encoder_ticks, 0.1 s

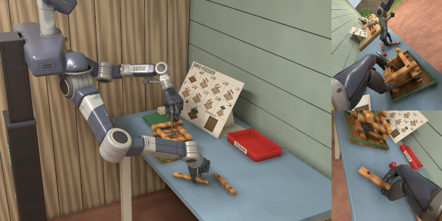R joints 72 61 -97 63 109 -49 -71, 515 -363 16, 7 7 -99, 70 70 10, 17, tips 15 31 124, 24 63 125, 6 62 125, -10 43 56, -22 41 51. L joints 14 63 -63 57 88 -71 -59, 555 -30 142, 0 -10 -99, -1 99 -10, 50, tips 15 -15 124, 23 -79 125, 6 -79 125, -10 -40 66, -22 -39 59. Torso joints 602. Base. Camera -256 -1772 1021, 38 84 -40, 91 -41 1
2870,2743,945,2762,3287,1491,1238,17,15,31,124,24,63,125,6,62,125,-10,43,56,-22,41,51,2202,2762,1335,2700,3051,1242,1382,50,15,-15,124,23,-79,125,6,-79,125,-10,-40,66,-22,-39,59,602,0,0,2048

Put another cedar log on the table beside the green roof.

2869,2741,946,2760,3288,1491,1234,2,15,51,116,22,54,122,5,51,120,-11,42,57,-21,41,51,2203,2759,1335,2699,3050,1243,1379,48,15,-17,124,23,-77,125,6,-77,125,-10,-40,65,-21,-39,58,602,0,0,2048
